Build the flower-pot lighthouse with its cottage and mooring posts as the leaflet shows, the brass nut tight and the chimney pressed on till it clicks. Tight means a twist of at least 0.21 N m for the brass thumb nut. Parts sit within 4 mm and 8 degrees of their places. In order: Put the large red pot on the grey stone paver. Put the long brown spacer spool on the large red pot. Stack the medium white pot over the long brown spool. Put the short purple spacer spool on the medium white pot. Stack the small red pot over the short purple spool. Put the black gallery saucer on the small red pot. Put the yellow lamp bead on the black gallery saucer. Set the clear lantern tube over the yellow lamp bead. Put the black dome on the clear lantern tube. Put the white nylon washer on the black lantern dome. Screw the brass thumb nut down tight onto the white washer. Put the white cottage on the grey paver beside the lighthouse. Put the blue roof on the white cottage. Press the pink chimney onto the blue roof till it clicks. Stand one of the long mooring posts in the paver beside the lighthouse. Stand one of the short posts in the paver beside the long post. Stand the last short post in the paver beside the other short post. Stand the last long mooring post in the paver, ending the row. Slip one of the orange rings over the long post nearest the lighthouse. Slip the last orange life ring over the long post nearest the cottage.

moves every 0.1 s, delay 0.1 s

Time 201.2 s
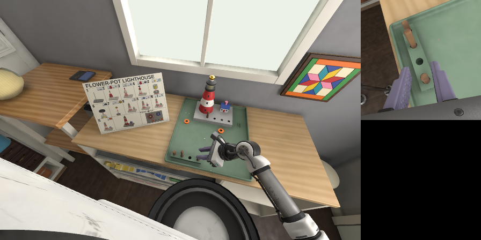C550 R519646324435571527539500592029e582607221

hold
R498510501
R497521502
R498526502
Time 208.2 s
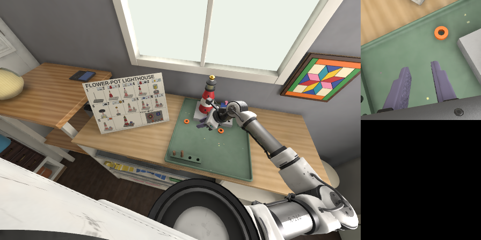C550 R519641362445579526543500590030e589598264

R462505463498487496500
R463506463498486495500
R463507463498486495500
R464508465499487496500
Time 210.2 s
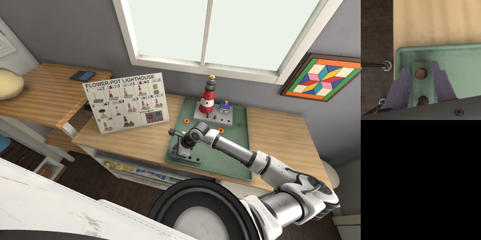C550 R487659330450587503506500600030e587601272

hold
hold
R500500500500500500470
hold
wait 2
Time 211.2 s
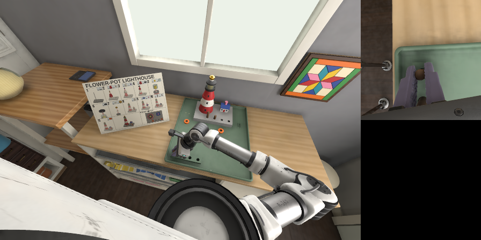C550 R487660330450587503506500600013e587601272

R508479506500502500500
R522480516500506500500e505491491
R535484525500509500500
R540487529500511500500
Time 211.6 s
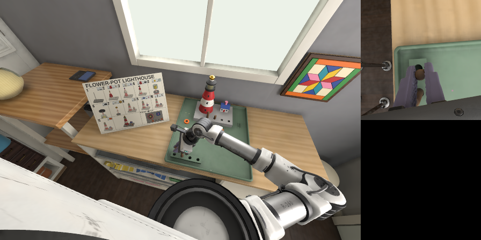C550 R492653333451587505510500599012e588597271

R542489530501511500500
R543491530501511500500
R543492531500511500500
R543494531500510500500
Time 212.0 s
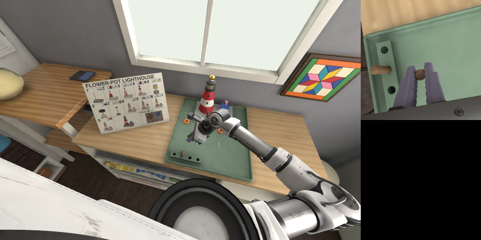C550 R509648346452587513526500597012e591594265

R544497531500510500500
R544499531500511500500e500501500
R543500531501512500500e499502503
R543501531501513499500e499500506
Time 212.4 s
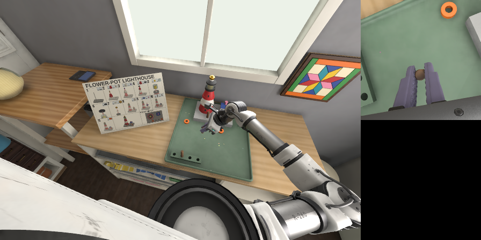C550 R528646360454587520541501591012e591592265

R544502531500513499500
R544503531500513500500
R542505530501512500500
R540505529501511499500
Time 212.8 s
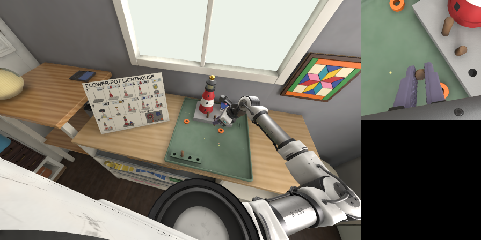C550 R547647374458587528557501582012e590592269

R534505525500509499500
R525504518500507499500
R515502510501504500500
R506500504
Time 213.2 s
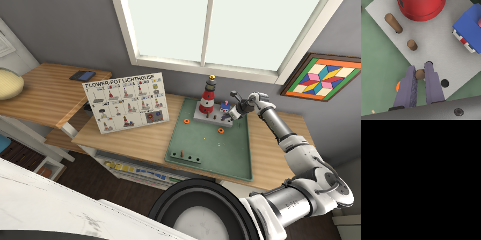C550 R561649384463587533568501574012e589592274

R501500501
hold
hold
R495503504499500499500
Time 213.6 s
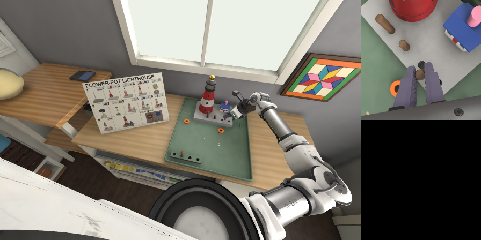C550 R563649385463586534568500573012e589592275

R491507508498500499500
R492508508
R496507504
R499507501
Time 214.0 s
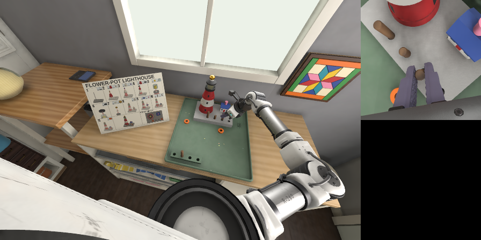C550 R560652388464587533568501573012e588593278

R500507500
R500509500
R500511500
R500512500
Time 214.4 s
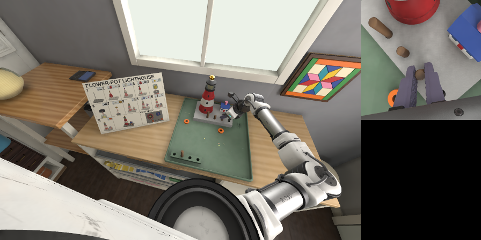C550 R560655388464587533568501573012e587594279

R500509500
R500505500
hold
hold
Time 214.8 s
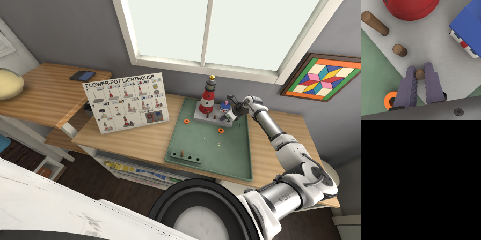C550 R560658388464587533568501573012e586596279

R500501500499500500510
hold
hold
hold
hold
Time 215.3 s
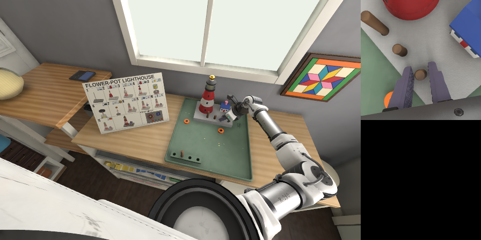C550 R560659388464588532568501573022e586596279

hold
R500494500
R500483500
R495472496501499501500
R487467489501496502500
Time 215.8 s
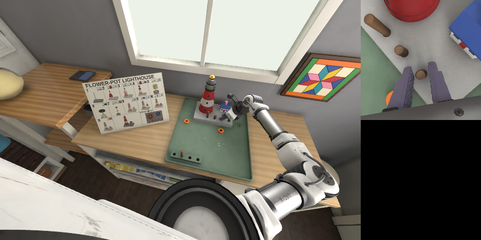C550 R560655388464588532568501573022e587594279

R476473478502492502507
R466486468503489503500
R459495462503487504500
R457498460502487505500
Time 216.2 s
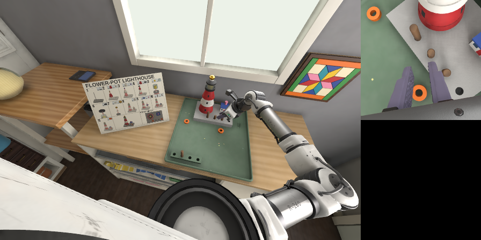C550 R550645379458585531561501579022e590591271

R457499459502487505500
R457499460502488504500e499515476
R457498460502487504500e498514478
R456498459502486505500
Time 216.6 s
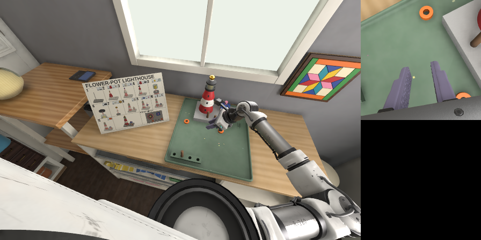C550 R532643362448581526545500589029e591596260

R456498458501485507500
R457498458501484507500
R458498460501484506500
R459497461501485506500
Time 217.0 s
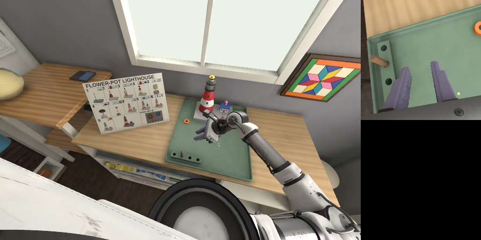C550 R514642344437576516525500597029e589602252

R465497466501488505500
R474498475500491504500
R485499486500495502500
R494500494
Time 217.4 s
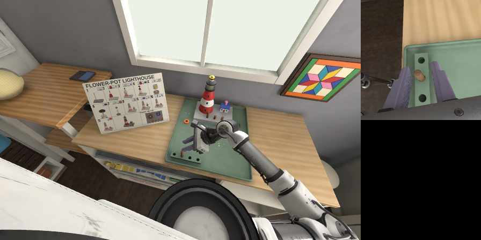C550 R499641329430571506508500600029e588605249

hold
hold
hold
hold
R498511500
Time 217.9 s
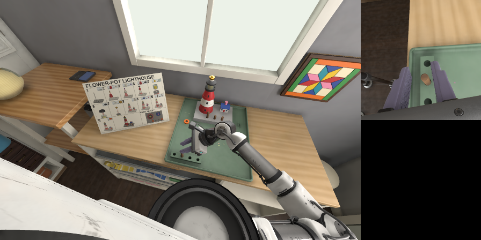C550 R498641328430571504506500600029e588605249

R496522501
R497527501e494515499
R500526500500499500500
R501521499
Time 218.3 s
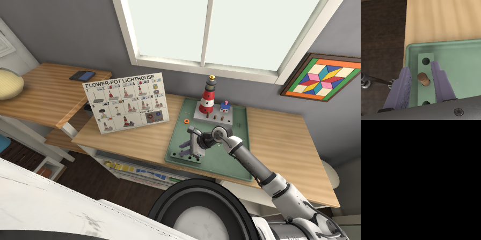C550 R497649328430571504506500600029e587608249

R500514500
R500507500
hold
hold
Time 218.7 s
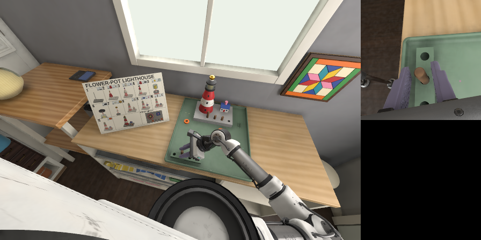C550 R497655328430571504505500600029e586611248

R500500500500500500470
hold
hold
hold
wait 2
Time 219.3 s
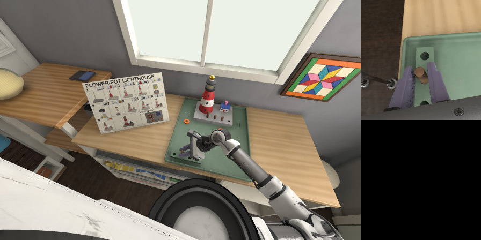C550 R497655328430571504505500600013e585611248

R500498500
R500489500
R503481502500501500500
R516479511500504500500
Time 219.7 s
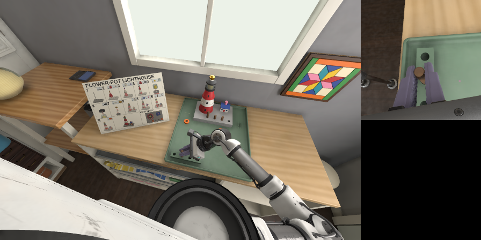C550 R497653328430571504505500600012e586610249

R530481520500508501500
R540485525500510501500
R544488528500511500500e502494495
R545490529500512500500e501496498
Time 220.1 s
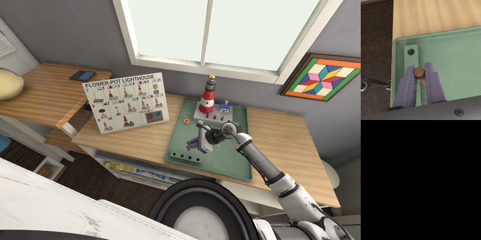C550 R508645335430571511515500599013e588606247

R545492529500511500500e502496500
R545494529500511500500
R545496529500510499500
R545497529501510499500
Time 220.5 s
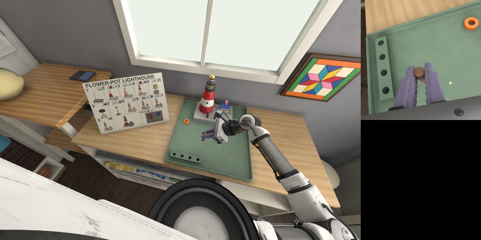C550 R528641348432570522531501595012e589604247

R545499529501511500500
R546501529500513500500
R546502529500513500500
R546503529501513499500
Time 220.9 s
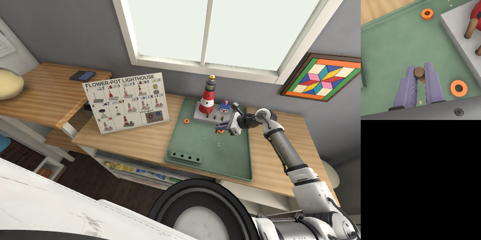C550 R547641361437571532546501589012e589602251

R545504529501513499500
R544505527500512499500
R540505525500511500500
R531504520500508500500
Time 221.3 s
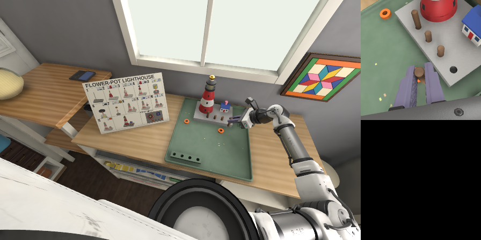C550 R567643373444571543562500579012e589601258

R521503514500505499500
R511502507500503499500
hold
hold
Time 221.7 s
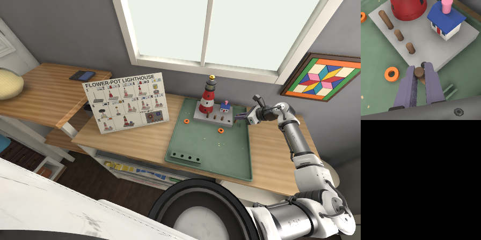C550 R576644380448571548568500573012e589600263

hold
R494502505
R489504511
R486505514499500500500
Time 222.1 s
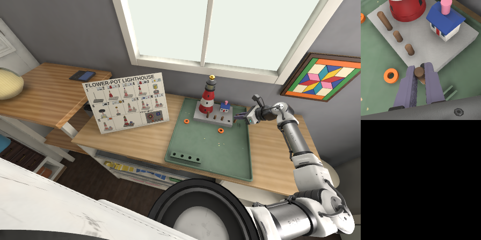C550 R575645381448571548568500573012e589600263

R486505514
R490505510
R495506505
R499506502
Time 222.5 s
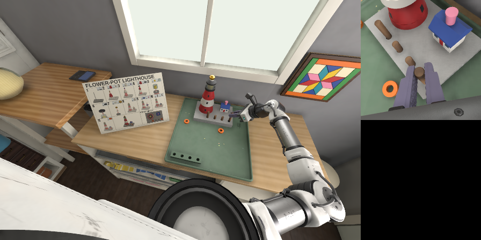C550 R570647386448571547568501573012e588600268

R499507500
R500509500
R500511500
R500512500
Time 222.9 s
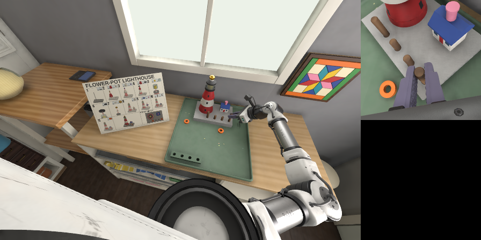C550 R570650386449571547568501573012e587602269

R500509500
hold
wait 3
R500502500499500500511
hold
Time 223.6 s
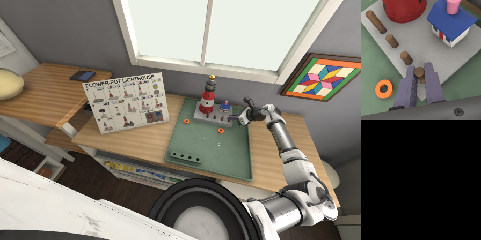C550 R570653386449571548568501573012e587604269

hold
hold
hold
R500499500
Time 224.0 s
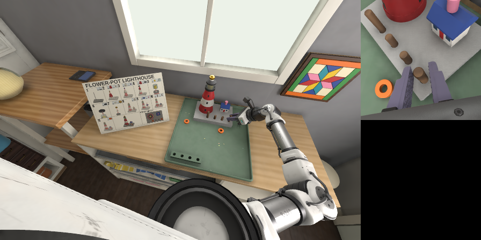C550 R570654386448572547568501573023e586603269

R504496497
R510491490
R510488485500503500500
R504488484499508499500
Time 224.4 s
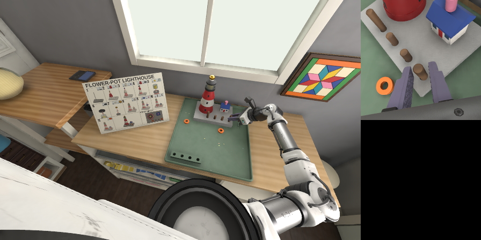C550 R572652384449572547569502573023e587603268

R494491486498513498500
R485495488498516498500
R481498490498518498527
R481501490498519498500e503491480
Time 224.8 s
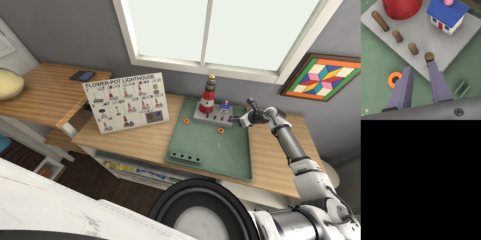C550 R570648378459574553580501560023e590599256

R482504490498519498500
R484507491498519498500
R486511493498518499500
R488514494498517499500
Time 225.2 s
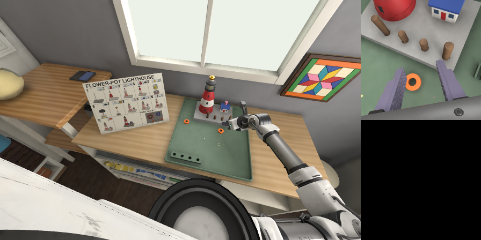C550 R562650374477577560594500535050e591596250

R491514495498515500500
R495512496498512500500
R498507498499507500500
R498503499
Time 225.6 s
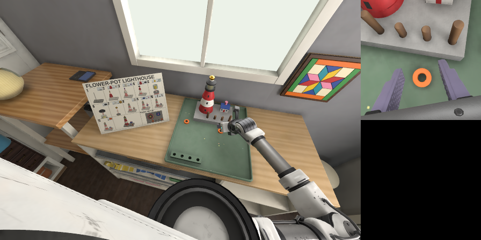C550 R558655372491579561599500514050e590601249

hold
hold
R501500500
hold
hold
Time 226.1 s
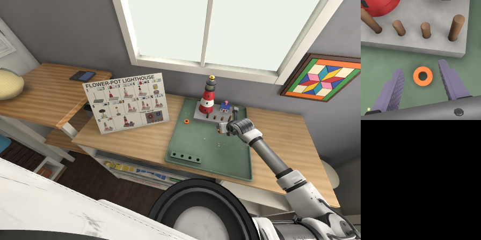C550 R558656371492579561599500512050e589602249

hold
R501500500
hold
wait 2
R498507501
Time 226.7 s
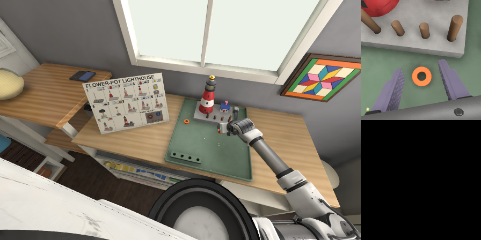C550 R558656371492579561599500512050e589602249

R497514501
R497518501
R498518500
R499514500
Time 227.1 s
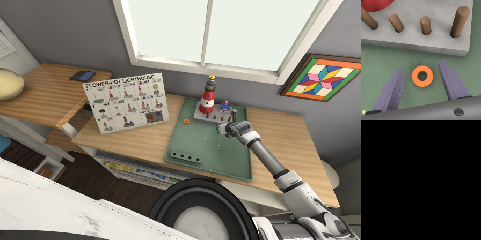C550 R557661372492579561599500512050e588605249

R500510500
R500505500
hold
hold
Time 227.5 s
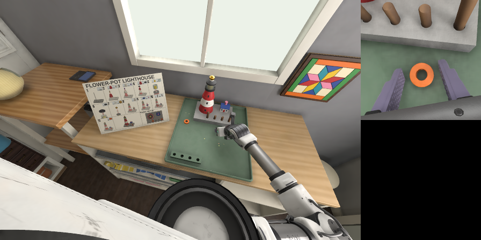C550 R557665372492579561599500512050e587607249

R500500500500501500460
R500500500500501500460
R500500500500500500460
hold
R500500500500500500460
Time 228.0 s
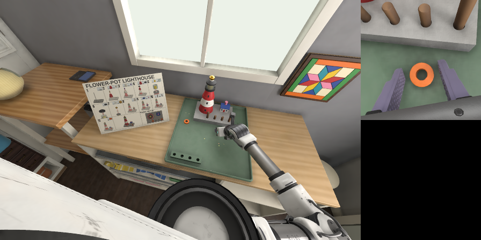C550 R557665372493579561599500512042e587608249

R500500500500500500490
R500494501500500500490
R499485501500500500490
R495476504500502500500
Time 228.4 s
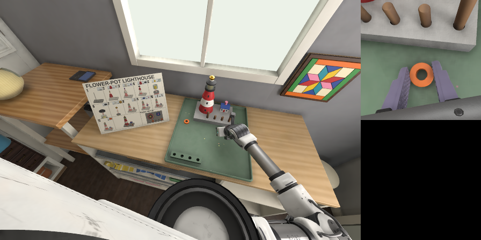C550 R557664372493579561599500512033e587607250

R488470509500506500500
R480469516500510500500
R472473522500513499500
R469477525500515499500
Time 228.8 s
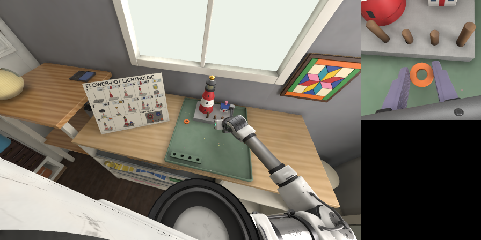C550 R552653375497579562600500504033e588605255

R472480523501515500500
R477483518501513500500
R483487513500510500500
R489493509500506500500
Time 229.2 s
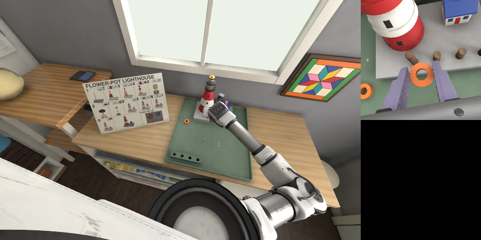C550 R540644384510579561599500483033e584607274

R495497504
hold
hold
hold
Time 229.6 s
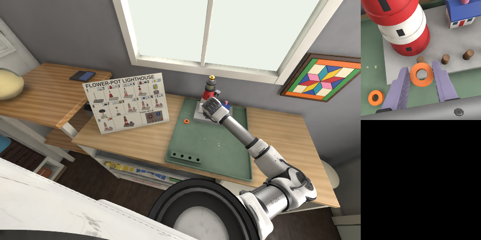C550 R537642387514579560597500478033e582607279

hold
R500501500500501500500
hold
hold
hold
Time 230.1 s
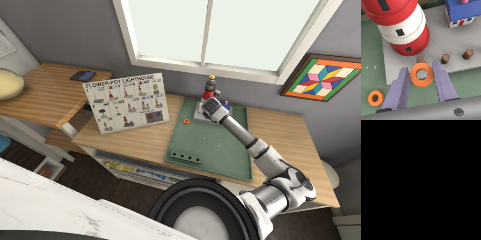C550 R537642387514579560597500477033e582607279

R502503509
R504505517
R504506517
R503506512
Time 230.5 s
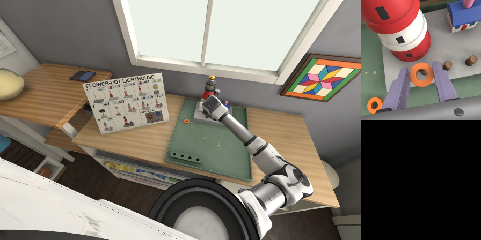C550 R539644391514579560597500477033e581607281

R502507506
R500508502
R500511501
R500515500
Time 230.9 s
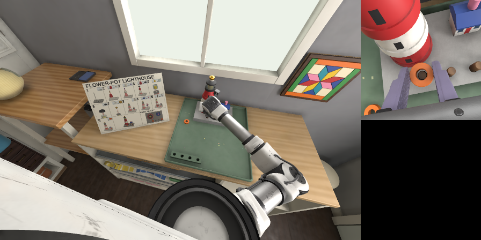C550 R539647394514579560597500477033e580608283

R500522499
R500527500
R501523500
R501514500
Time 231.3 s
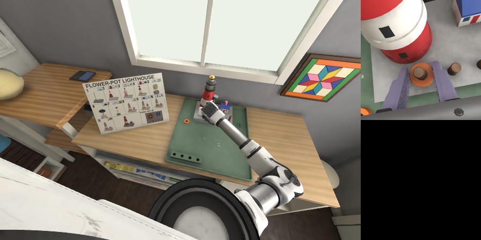C550 R539657394514579560597500477033e578612282

R500507499
hold
hold
R500503500499500500510
hold
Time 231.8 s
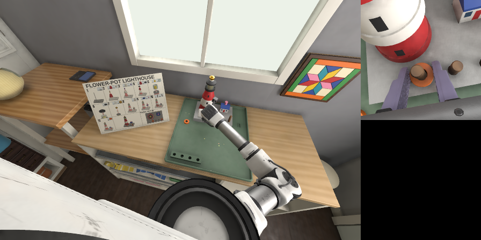C550 R539659394514578561597500477033e578614281

hold
hold
R498503500
hold
R498502499
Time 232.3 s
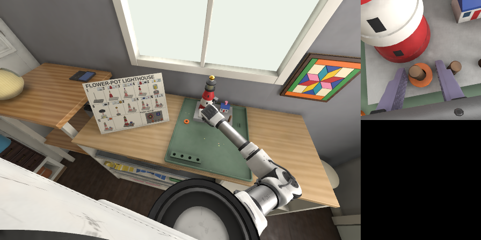C550 R539659394514578560597500477042e578614281

R496498491e504496496
R493494484
R485490482
R473490485500500500507
